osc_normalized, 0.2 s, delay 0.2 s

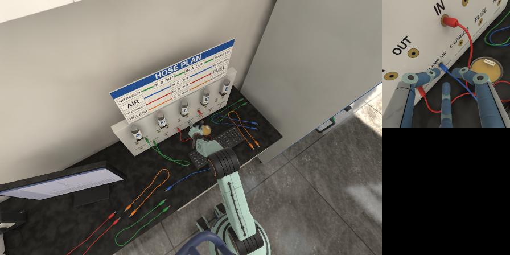R 641 -168 119, 73 -32 -61, -69 -26 -68, 28, tips 0 -22 147, 19 11 146, -19 11 146. Base. Camera 168 169 1216, 39 -26 -89, -54 -84 1

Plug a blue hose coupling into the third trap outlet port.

[-0.050, 0.017, 0.023, -0.009, 0.038, 0.028, 0.61, 0.000, 0.000, 0.000, 0.000, 0.000, 0.000, 0.000, 0.000, 0.000, 0.000, 0.000, 0.000]
